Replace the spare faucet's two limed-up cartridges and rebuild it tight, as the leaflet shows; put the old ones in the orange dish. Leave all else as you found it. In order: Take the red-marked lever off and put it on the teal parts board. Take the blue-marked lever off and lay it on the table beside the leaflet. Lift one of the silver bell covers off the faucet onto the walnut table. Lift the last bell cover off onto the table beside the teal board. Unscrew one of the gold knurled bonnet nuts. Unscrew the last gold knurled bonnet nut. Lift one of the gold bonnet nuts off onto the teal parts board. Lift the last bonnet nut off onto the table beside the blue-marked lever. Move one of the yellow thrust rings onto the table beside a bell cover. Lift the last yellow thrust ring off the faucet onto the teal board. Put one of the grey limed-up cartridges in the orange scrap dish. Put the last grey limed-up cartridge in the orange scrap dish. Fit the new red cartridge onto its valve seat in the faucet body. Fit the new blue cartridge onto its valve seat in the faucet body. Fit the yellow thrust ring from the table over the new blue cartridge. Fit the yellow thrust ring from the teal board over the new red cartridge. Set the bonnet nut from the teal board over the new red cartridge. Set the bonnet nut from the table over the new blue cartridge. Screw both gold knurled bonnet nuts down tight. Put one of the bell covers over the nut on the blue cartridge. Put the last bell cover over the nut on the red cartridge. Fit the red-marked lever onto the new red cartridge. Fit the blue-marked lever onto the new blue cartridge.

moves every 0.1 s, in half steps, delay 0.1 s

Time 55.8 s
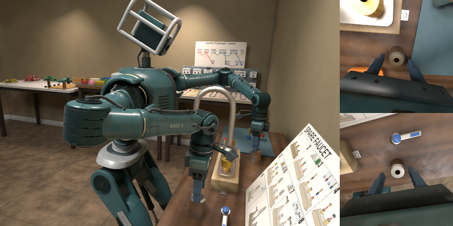C515 R525598399501600500466500406058e463534360 L596598486500600500551500586054e575528557

R551440566501526502500 L457424496500530500500
R554446570500526500500 L447432497500530500500
R555452571500526500500 L434444495500532500500
R557456573500528500500 L425458493500532500500e492472500
R560466576500526500500 L425480495502530501500
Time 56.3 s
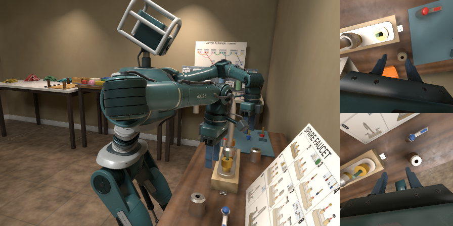C515 R538583416499600500445500417050e487520366 L582580485501600499573500568050e572520560

R561476578499524498500 L430500496501530502500
R557500573499526498500 L444522496501532502500
R550522562499528498500 L462540497500532500500
R532548536502528499500 L480552497500530500500
R513564515502526499500 L494558500500528500500e507524496
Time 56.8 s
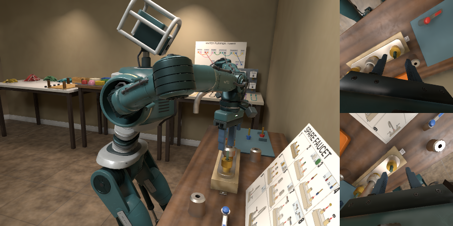C515 R552581434500600499428499431050e505515377 L569583484501600500588499547050e573521559

R502568501499524498500 L498554501500524500500
R499562498499520498500e511518501 L500546500500520500500
R499546498 L500536500
R500530500 L500524500
R500514500500500500500 L500512500500500500500
